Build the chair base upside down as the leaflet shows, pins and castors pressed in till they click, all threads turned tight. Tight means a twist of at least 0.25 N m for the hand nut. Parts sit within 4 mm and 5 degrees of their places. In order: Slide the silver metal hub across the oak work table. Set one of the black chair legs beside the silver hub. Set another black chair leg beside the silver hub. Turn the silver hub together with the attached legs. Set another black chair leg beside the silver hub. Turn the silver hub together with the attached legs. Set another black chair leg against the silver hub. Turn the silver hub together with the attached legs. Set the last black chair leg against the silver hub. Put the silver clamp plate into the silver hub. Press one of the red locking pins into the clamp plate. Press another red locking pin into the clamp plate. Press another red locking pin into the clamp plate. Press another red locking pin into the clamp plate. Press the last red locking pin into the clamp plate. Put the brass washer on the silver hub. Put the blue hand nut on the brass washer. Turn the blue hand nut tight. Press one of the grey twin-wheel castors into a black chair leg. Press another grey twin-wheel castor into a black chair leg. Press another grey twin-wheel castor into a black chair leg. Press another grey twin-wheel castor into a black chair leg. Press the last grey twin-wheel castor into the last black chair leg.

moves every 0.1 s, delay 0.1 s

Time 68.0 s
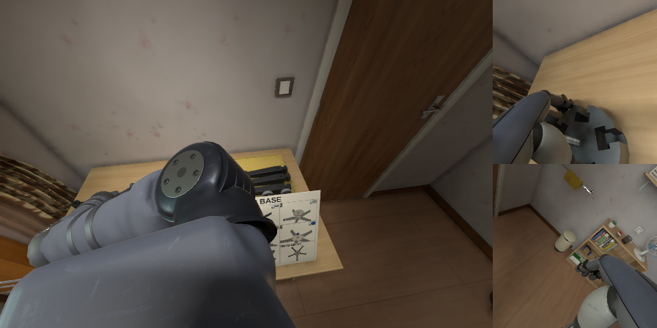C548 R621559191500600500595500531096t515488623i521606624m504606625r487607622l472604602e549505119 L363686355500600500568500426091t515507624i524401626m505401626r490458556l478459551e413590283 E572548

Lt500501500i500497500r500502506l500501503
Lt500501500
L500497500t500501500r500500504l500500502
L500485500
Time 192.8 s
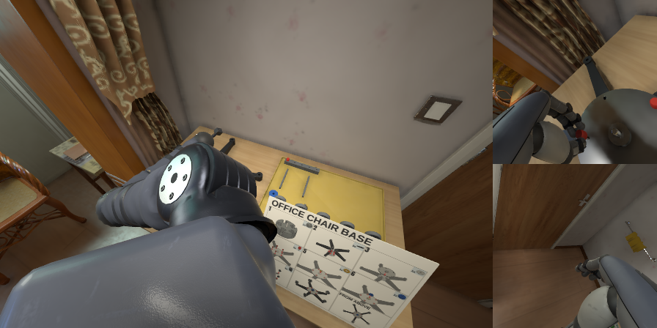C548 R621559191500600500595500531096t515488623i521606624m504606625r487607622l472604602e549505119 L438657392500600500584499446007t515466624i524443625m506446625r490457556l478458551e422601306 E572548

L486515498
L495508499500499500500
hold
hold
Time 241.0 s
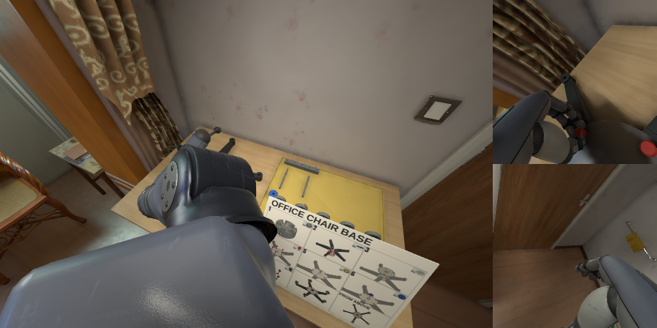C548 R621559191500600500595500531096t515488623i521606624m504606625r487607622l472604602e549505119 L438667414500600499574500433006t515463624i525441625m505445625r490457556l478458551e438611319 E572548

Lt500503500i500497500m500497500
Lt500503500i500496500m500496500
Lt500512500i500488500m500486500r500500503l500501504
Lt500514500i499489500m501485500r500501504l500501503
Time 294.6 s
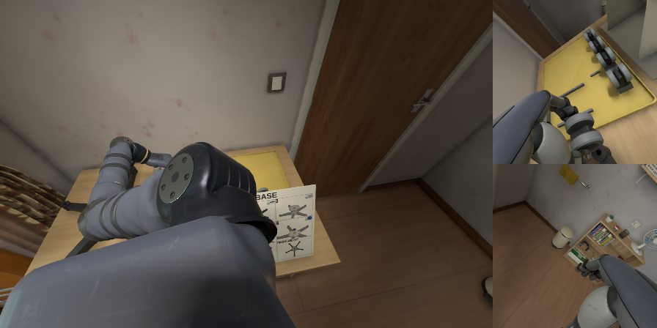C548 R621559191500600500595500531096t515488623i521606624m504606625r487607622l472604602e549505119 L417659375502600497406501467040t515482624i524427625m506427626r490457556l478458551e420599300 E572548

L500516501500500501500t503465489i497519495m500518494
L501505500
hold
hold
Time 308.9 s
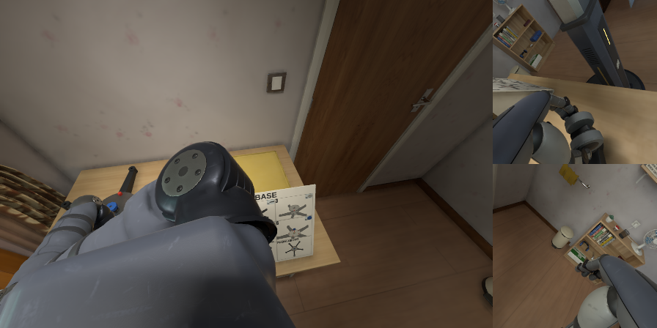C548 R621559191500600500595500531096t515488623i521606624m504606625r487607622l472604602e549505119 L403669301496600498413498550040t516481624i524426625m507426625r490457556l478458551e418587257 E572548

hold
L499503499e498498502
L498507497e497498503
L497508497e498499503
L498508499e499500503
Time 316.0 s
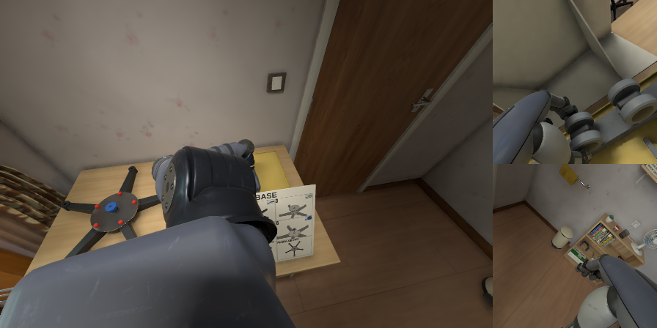C548 R621559191500600500595500531096t515488623i521606624m504606625r487607622l472604602e549505119 L500675361500600500482500598043t515483625i524425625m506425626r490460566l479461560e444602338 E572548

Lt504459486i498521495m499520493r500500497l501500497
L500492500t504459484i498522494m500522492r500500497l501500497
L500480500t504459485r500500497
L491470504500496500500r500500497l500500498
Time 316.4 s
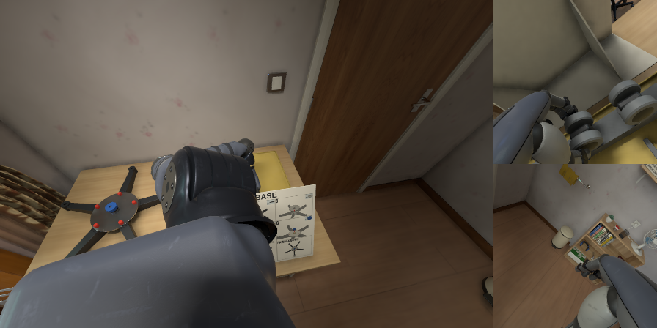C548 R621559191500600500595500531096t515488623i521606624m504606625r487607622l472604602e549505119 L500673361500600500482500598040t515481624i524426625m507426625r490460562l479461556e443602338 E572548

L475466510500489500500r500500497l500500498
L460470517501482500500
L451478521502478500500r500499497l500499498
L446484516502475500500
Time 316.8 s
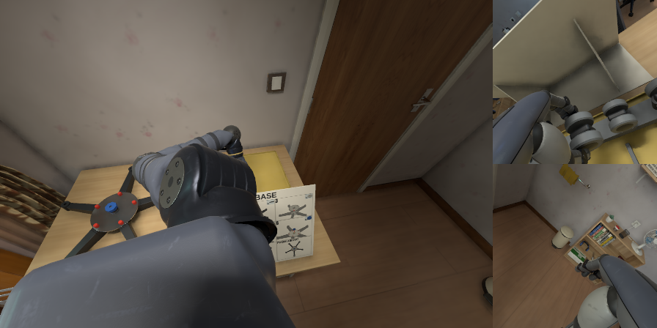C548 R621559191500600500595500531096t515488623i521606624m504606625r487607622l472604602e549505119 L488660367500600502464499593040t515481624i525426625m507426625r490460559l479461553e434596335 E572548

L443486505503473500500
L444487490503473500500t504460485r500499499l500499499
L447487477503473500500e474502438
L451489468502473499500e483508431
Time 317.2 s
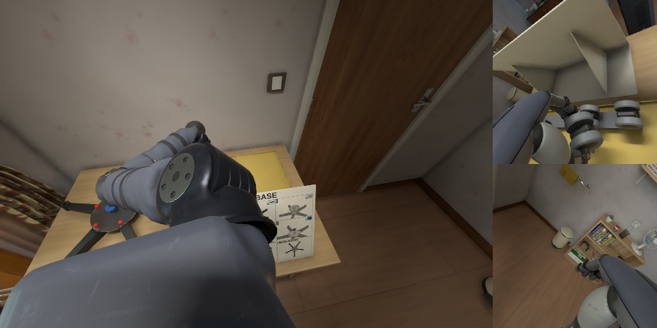C548 R621559191500600500595500531096t515488623i521606624m504606625r487607622l472604602e549505118 L464654367500600505431496572040t515481624i525426625m508426625r490459557l478459552e421594317 E572548

L453490463500474499500r499499499l500499499e489504431
L452491464499475499500
L449492470498476499500
L446493482497477499500
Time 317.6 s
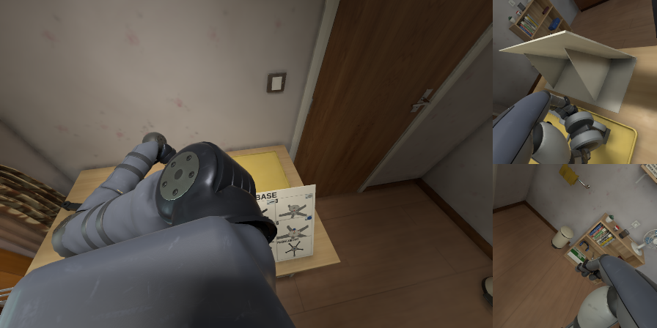C548 R621559191500600500595500531096t515488623i521606624m504606625r487607622l472604602e549505119 L440649351499600505407498537040t515481624i525426625m508426625r490458556l478458551e415594284 E572548

L443494496497479499500e498495488
L445495507497481499500e501503504
L451497514497484499500
L460498516498488500500
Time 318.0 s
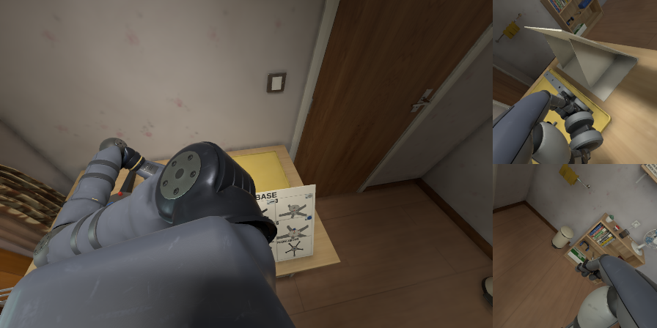C548 R621559191500600500595500531096t515488623i521606624m504606625r487607622l472604602e549505119 L420647351501600501401501511040t515481624i525426625m508426625r490458556l478458551e415593282 E572548

L468498514499492501500
L480499509500495501500
L492499504
L499500501t505460485i497521495m498521493r500499500
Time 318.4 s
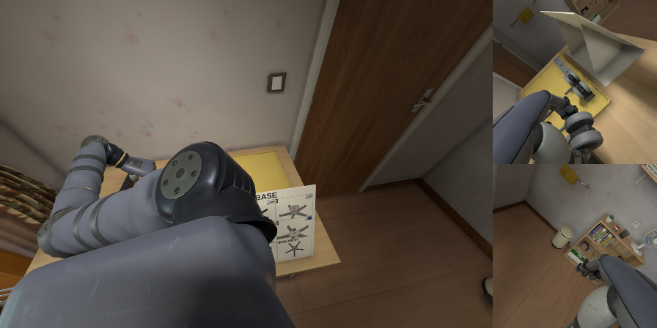C548 R621559191500600500595500531096t515488623i521606624m504606625r487607622l472604602e549505119 L408646356501600500400501500040t515481624i525426625m508426625r490458556l478458551e413590289 E572548

hold
hold
hold
Lt504461486m499520493 B499500499
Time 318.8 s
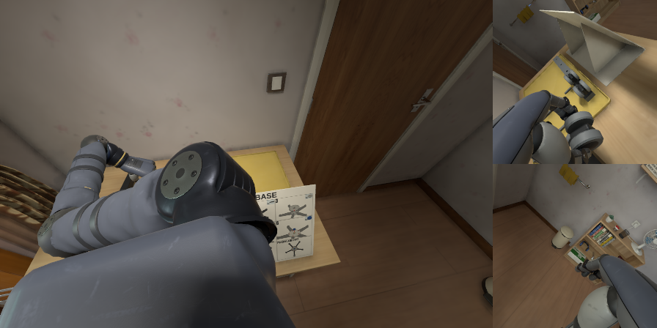C548 R621559191500600500595500531096t515488623i521606624m504606625r487607622l472604602e549505119 L408646356500600500400500500040t516481624i524426625m506426625r490457556l478458551e413590289 E572548

B492500494
Lt504462487 B478500483
B463501471
R492497496 L495500498t503463487i498521495 B452502462
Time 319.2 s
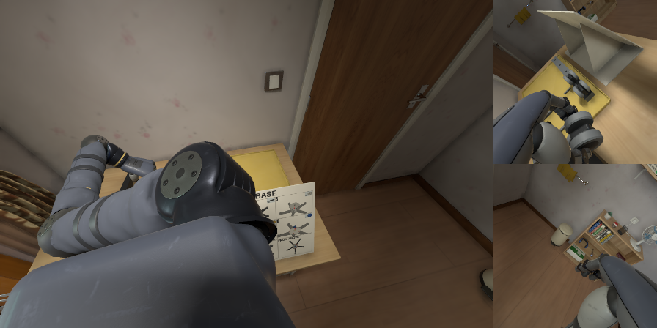C548 R621560191499600500595501531096t515488623i521606624m504606625r487607622l472604602e550505119 L407646356500600500400500500040t517481624i524426625m506426625r490457556l478458551e412590288 E572548

Lm500519493 B444502457
R495498498 B441502456
B444502457
B451502461
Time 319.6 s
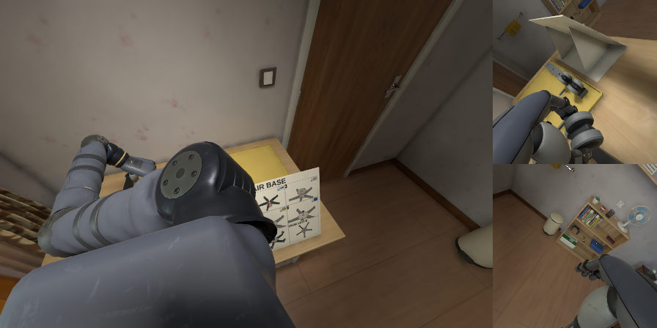C548 R621559191500600500595500531096t515488623i521606624m504606625r487607622l472604602e554505121 L408646356500600500400500500040t517481624i524426626m507426625r490457556l478458551e416590290 E572548

Lt502464488i498520495 B462501471
B476501483
R504501503 B491500496
R506502503 L503499501 B499500510
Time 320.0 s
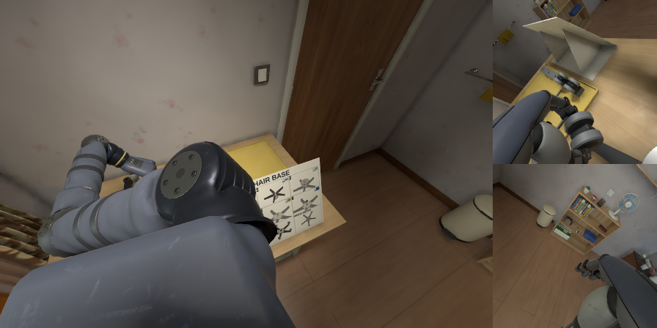C548 R622558190501600500595499531096t515488623i521606624m504606625r487607622l472604602e551505119 L409646356501600500400501500040t516481624i524426626m507426625r490457556l478458551e415590290 E572548

Lt502465488i497519495m499518494 B501500526
R504501502 B501500542
R498499501 L497500499 B501500555
Lt503463487i498520495m499519493 B500500564
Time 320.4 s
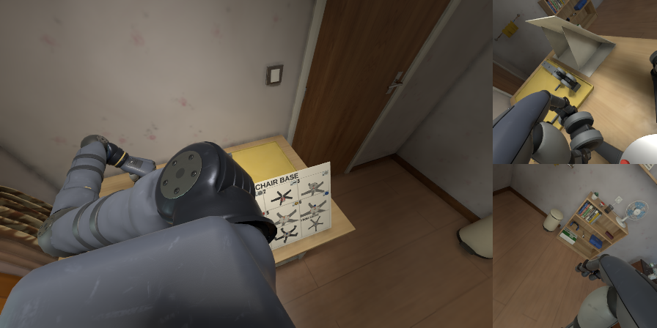C548 R621559191500600500595500531096t515488623i521606624m504606625r487607622l472604602e546505117 L407646356500600500400500500040t516481624i523426625m507426625r490457556l478458551e413590291 E572548

L498500499 B499500570
B500500571
B500500567
B500500559
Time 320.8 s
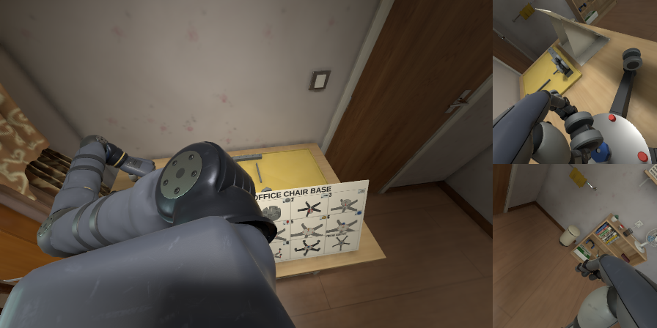C548 R621559191500600500595500531096t515488623i521606624m504606625r487607622l472604602e546505117 L407646356500600500400500500040t516481624i524426625m506426625r490457556l478458551e415590291 E572548

B500500548
B500500534
L500500501 B500500518
R500500499
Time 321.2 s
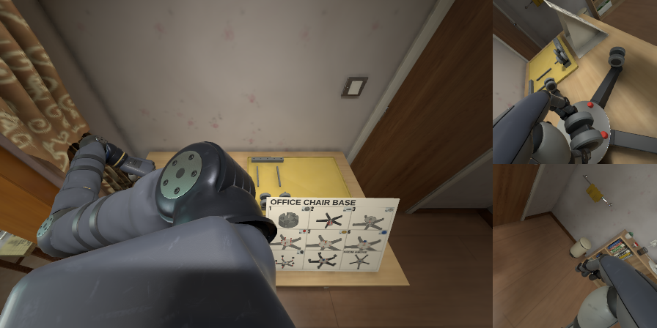C548 R621559191500600500595500531096t515488623i521606624m504606625r487607622l472604602e548505118 L407646356500600500400500500040t516481624i524426625m506426625r490457556l478458551e414590289 E572548

R500500498 L502499500
hold
R500500499
hold
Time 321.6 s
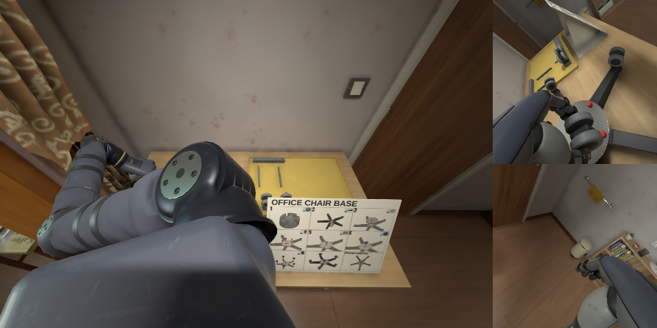C548 R621559191500600500595500531096t515488623i521606624m504606625r487607622l472604602e549505119 L408646356500600500400500500040t516481624i524426625m506426625r490457556l478458551e413590289 E572548

hold
L504503486500497500500
L507507470501494501500
L501512454502489501500t502463487
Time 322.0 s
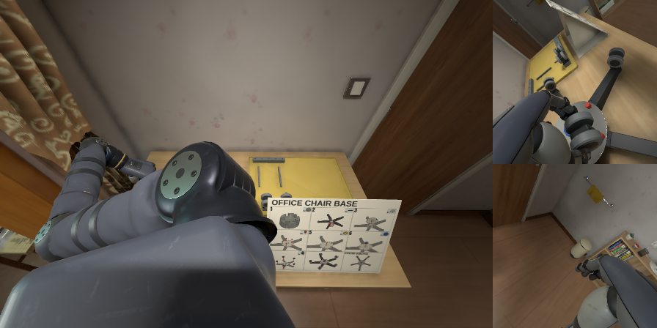C548 R621559191500600500595500531096t515488623i521606624m504606625r487607622l472604602e549505118 L409648350500600500400500496040t516481624i524426625m506426625r490457556l478458551e414592281 E572548

L490515447503486500500e522520448
L471518451501484500500e525527468
L457520460497485500500e520525493
L457521464495487500500e513519505
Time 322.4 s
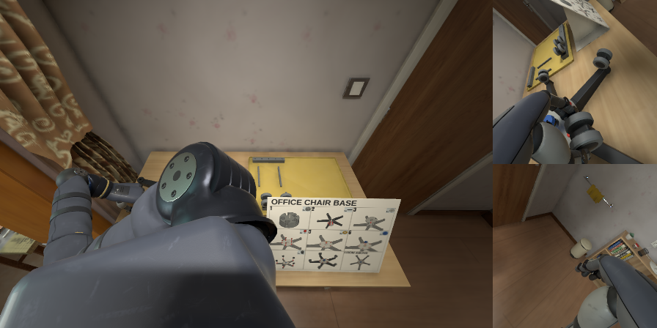C548 R621559191500600500595500531096t515488623i521606624m504606625r487607622l472604602e549505120 L401654333499600503403499477040t515481624i524426625m506426625r490457556l478458551e421599268 E572548

L466523465494489500500e510515507
L480525474495493501500e508513508
L491524486497496501500e505509508
L498515496
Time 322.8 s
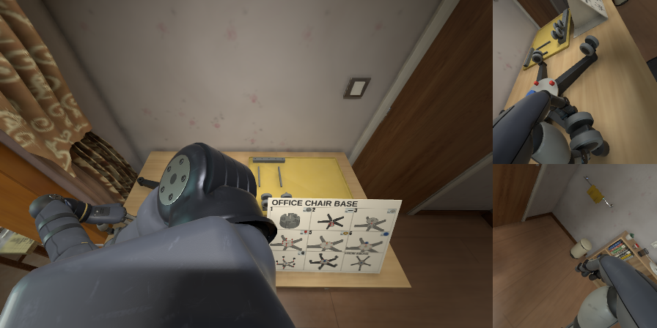C548 R621559191500600500595500531096t515488623i521606624m504606625r487607622l472604602e549505119 L389664319499600496407498463040t515481624i524426625m506426625r490457556l478458551e426605269 E572548

hold
hold
L499500501
hold
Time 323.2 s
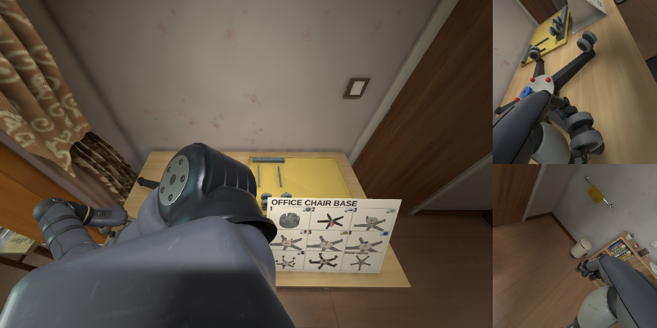C548 R621559191500600500595500531096t515488623i521606624m504606625r487607622l472604602e549505119 L388667318499600495407497463040t515481624i524426625m506426625r490457556l478458551e427607270 E572548

hold
L500501500
L500502500501499499500
L500503500
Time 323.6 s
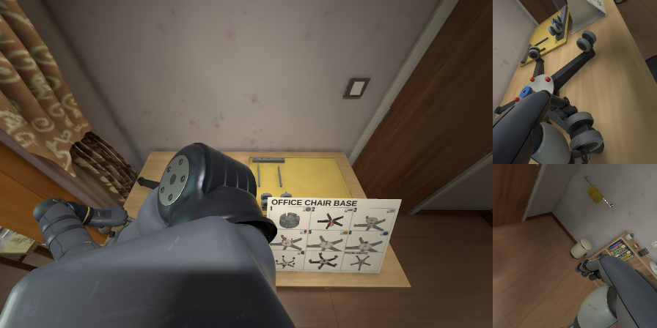C548 R621559191500600500595500531096t515488623i521606624m504606625r487607622l472604602e549505119 L388667319499600495407497463040t515481624i524426625m506426625r490457556l478458551e426606271 E572548

L500504500
L500504500
L500504500
L500503500
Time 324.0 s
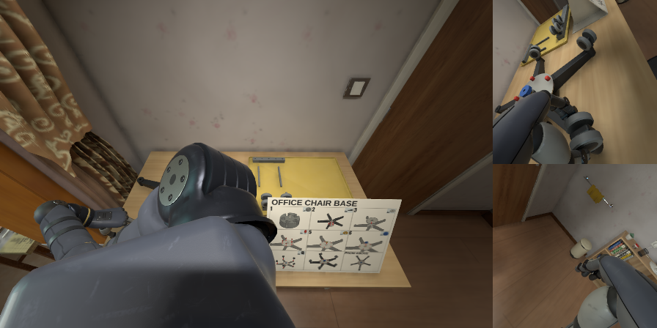C548 R621559191500600500595500531096t515488623i521606624m504606625r487607622l472604602e549505119 L388669318500600496408498462040t515481624i524426625m506426625r490457556l478458551e427607271 E572548

hold
hold
hold
L499503502
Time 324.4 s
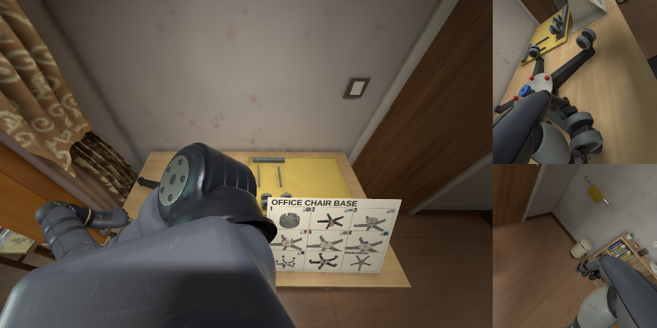C548 R621559191500600500595500531096t515488623i521606624m504606625r487607622l472604602e549505119 L388669318500600496408498462040t515481624i524426625m506426625r490457556l478458551e427607272 E572548

L498506503500500501500
L497507503
L498508501
L499510501
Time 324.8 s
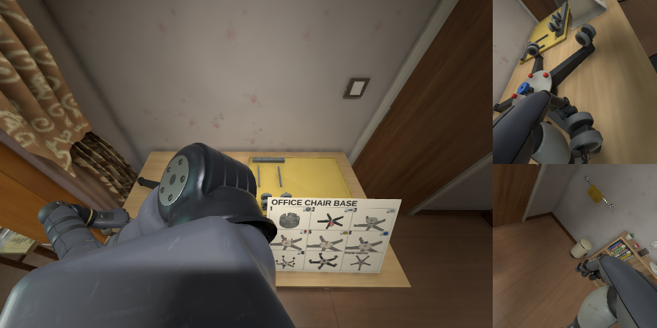C548 R621559191500600500595500531096t515488623i521606624m504606625r487607622l472604602e549505119 L387672320499600496408497462040t515481624i524426625m506426625r490457556l478458551e426607273 E572548

L500513500
L500513500
L500517500t503461486m499519494
L500516500t504459485i498521494m499520493
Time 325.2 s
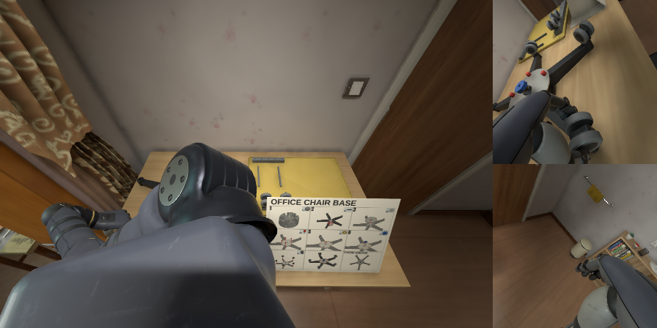C548 R621559191500600500595500531096t515488623i521606624m504606625r487607622l472604602e548505120 L386674321499600497408497462040t515482624i524427625m506427625r490457556l478458551e424607277 E572548

L500515500i498521494m499520493
L500510500t504458485
L500503500
L500499500
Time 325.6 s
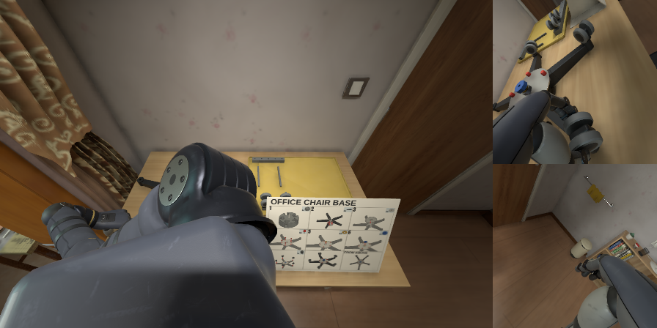C548 R621559191500600500595500531096t515488623i521606624m504606625r487607622l472604602e548505119 L387674320498600496408497462040t515482624i524427625m506427624r490457556l478458551e425607276 E572548

L500496499
L500496499
hold
L500497500
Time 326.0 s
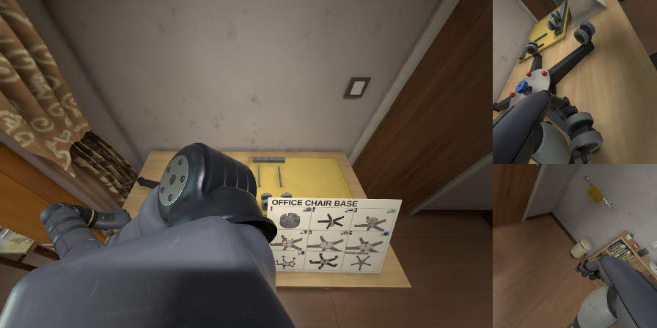C548 R621558191500600500595500531096t515488623i521606624m504606625r487607622l472604602e549505118 L388673319499600496408497462040t515482624i524427625m506427625r490457556l478458551e426607274 E572548

hold
Lt503467491i498516497m499516495
Lt501489498i499506499m500506498
Lt500501500i500499500m500499500
L500498500500500500500t500502500i500498500m500498500
Lt500503500i500497500m500497500
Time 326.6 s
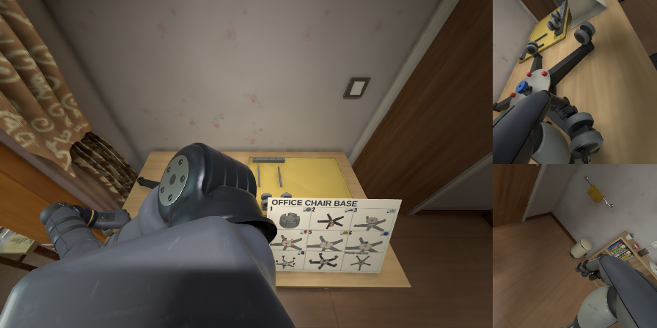C548 R621559191500600500595500531096t515488623i521606624m504606625r487607622l472604602e549505119 L387673319499600496408497462044t515484624i524425625m506425625r490457556l478458551e426607274 E572548

Lt500504500i500496500m500496500
Lt500511500i500489500m500490500r500502503l500502504
Lt500507500i500492500m500492500r500501503l500501503
Lt500504500r500502507l501502506
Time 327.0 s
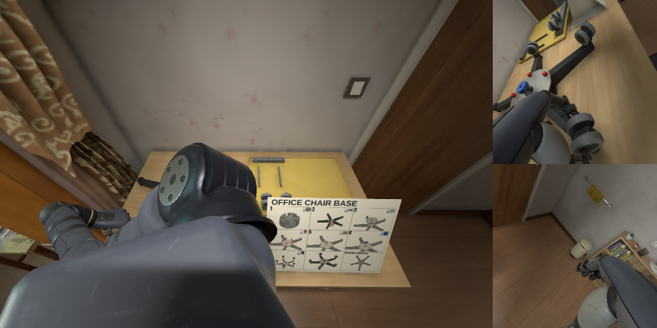C548 R621559191500600500595500531096t515488623i521606624m504606625r487607622l472604602e549505119 L387673320499600496408497462058t515491624i524417626m506418626r490458558l478459553e426607274 E572548

Lt500499500r500500504l501500503
L500497500r500500504l500500503
L501483500r500500502l500500502
L505469502500501500500r500500502
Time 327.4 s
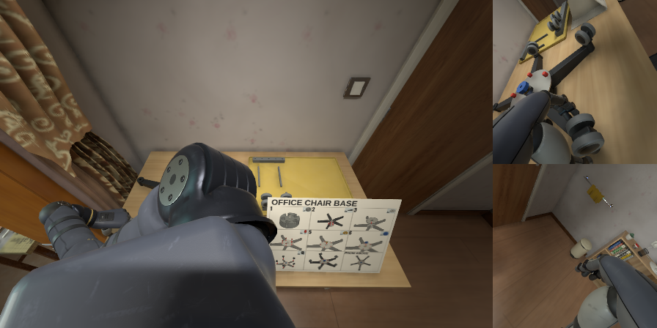C548 R621559191500600500595500531096t515488623i521606624m504606625r487607622l472604602e549505119 L387670320499600496408497462062t515492624i524415625m506415625r490459564l478460557e426606273 E572548

L523469512500506500500e511510494
L543478523500511500500r500500501l501500501e520521502
L554488529500515499500r500501501e521522506
L557494531500517499500e515515507
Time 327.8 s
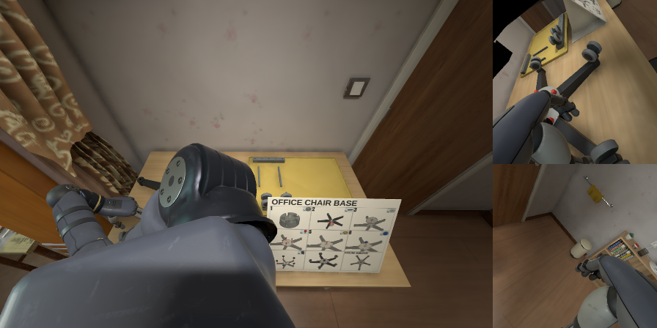C548 R621559191500600500595500531096t515488623i521606624m504606625r487607622l472604602e549505119 L400660326498600496404497472062t515492624i524415625m506415625r490459565l479460559e430610272 E572548

L557497530500518499500r500501501l500501501e508508505
L558498528500519499500e497497502
L559498524501520499500e486488502
L560498521501521499500e479482506
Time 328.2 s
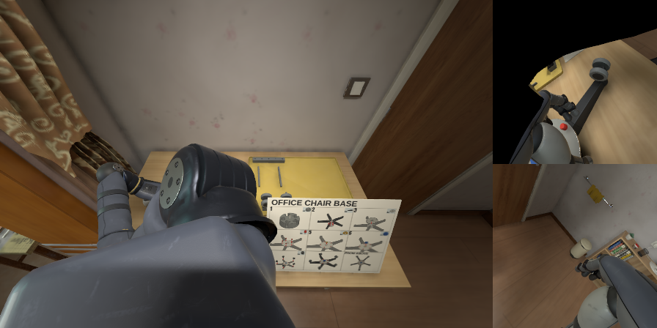C548 R621559191500600500595500531096t515488623i521606624m504606625r487607622l472604602e549505119 L424659338497600497400497499062t515492624i524415625m506415625r490460566l478461560e433614273 E572548

L562499518501522499500e483487515
L563499517500522499500e486490524
L563499515500523498500e489493532
L563499513500524498500e492494539
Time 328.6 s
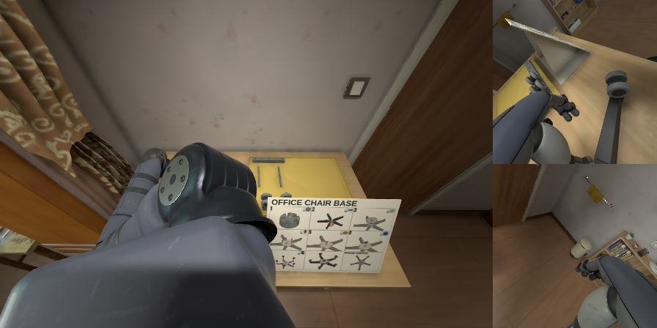C548 R621559191500600500595500531096t515488623i521606624m504606625r487607622l472604602e549505119 L451658346496600498405497531062t515492624i524415625m506415625r490460566l478461560e426608279 E572548

L563499511500525499500e501501544
L564498509500526499500
L565498509501526498500e515506553
L564498509500526498500e516498559
